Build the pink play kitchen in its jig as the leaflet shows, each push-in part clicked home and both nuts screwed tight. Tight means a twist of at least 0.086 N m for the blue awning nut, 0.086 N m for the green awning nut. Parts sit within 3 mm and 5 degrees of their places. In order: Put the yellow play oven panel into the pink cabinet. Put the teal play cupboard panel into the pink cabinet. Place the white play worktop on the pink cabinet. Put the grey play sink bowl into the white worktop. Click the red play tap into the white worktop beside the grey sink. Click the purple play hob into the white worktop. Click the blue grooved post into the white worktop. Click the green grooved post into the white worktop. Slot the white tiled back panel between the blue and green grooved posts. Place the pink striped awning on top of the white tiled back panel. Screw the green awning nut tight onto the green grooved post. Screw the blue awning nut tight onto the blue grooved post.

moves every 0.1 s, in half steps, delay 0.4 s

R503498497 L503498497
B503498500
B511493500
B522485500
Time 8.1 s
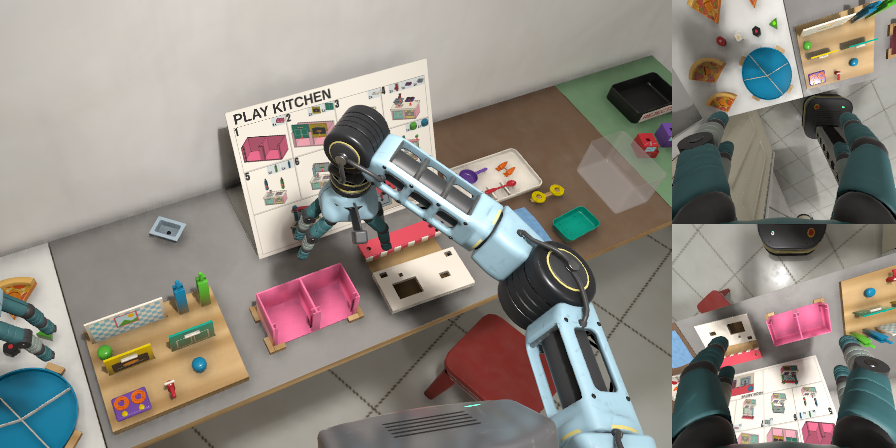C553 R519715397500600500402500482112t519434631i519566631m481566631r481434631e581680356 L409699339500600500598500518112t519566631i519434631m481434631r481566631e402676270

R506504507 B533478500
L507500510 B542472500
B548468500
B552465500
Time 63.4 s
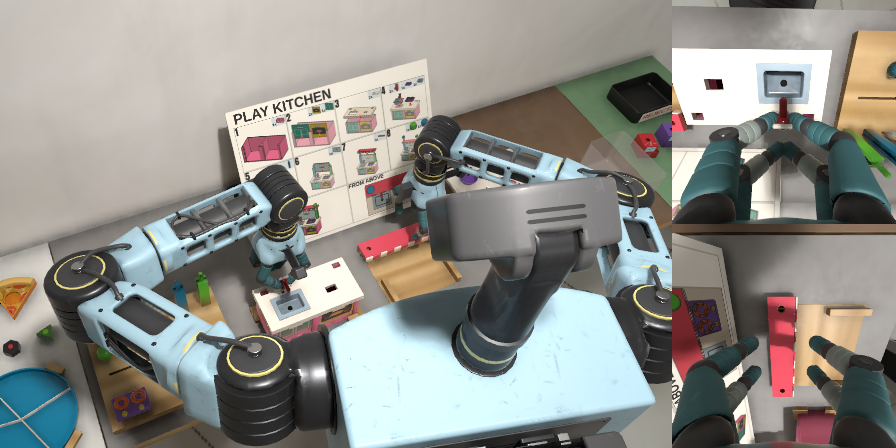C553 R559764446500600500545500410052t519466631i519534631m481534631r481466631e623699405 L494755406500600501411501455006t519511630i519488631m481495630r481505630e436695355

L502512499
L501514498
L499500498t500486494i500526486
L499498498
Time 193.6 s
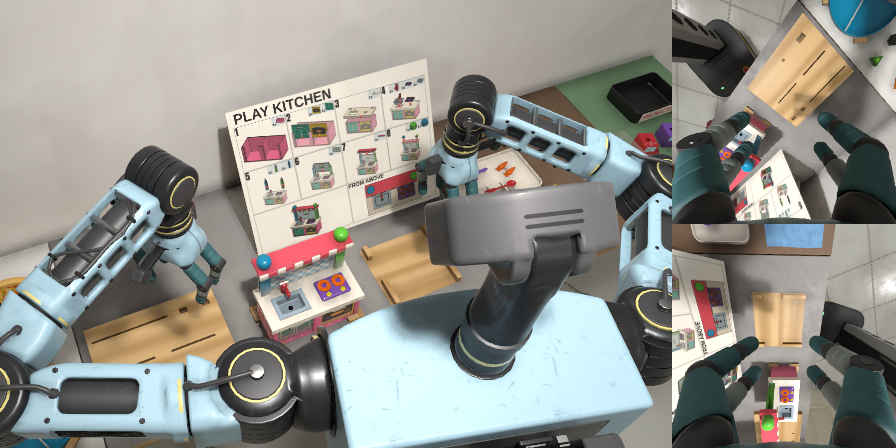C553 R564727430500600499546499411052t519466630i519534631m481534631r481466631e634688404 L459720380500600500408500540069t519543631i519457631m481457631r481543631e424678314

hold
hold
hold
hold
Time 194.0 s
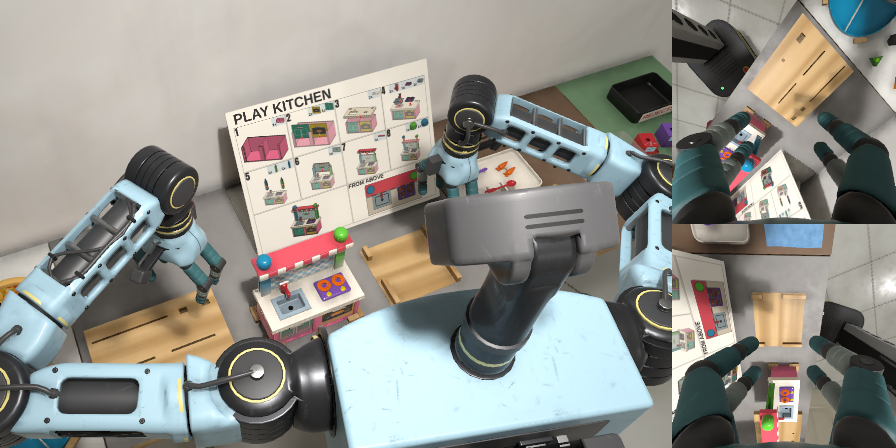C553 R564727430500600499546499411052t519466630i519534631m481534631r481466631e634688404 L459720380500600500408500540069t519543631i519457631m481457631r481543631e424678314

hold
hold
hold
hold
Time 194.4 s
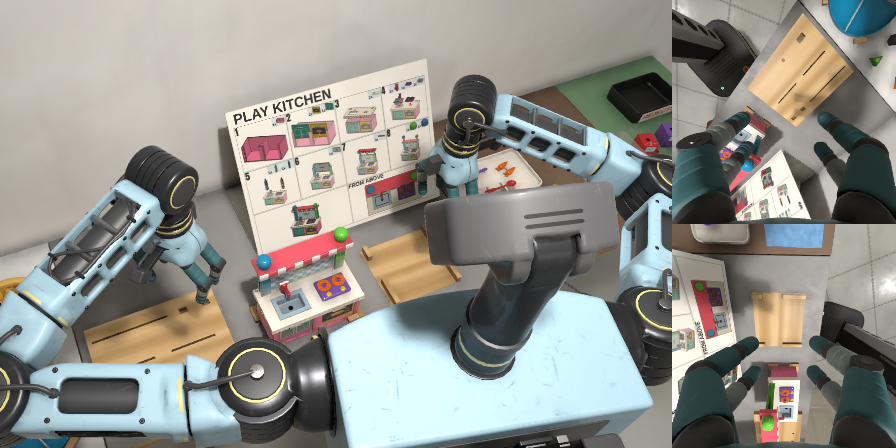C553 R564727430500600499546499411052t519466630i519534631m481534631r481466631e634688404 L459720380500600500408500540069t519543631i519457631m481457631r481543631e424678314

done
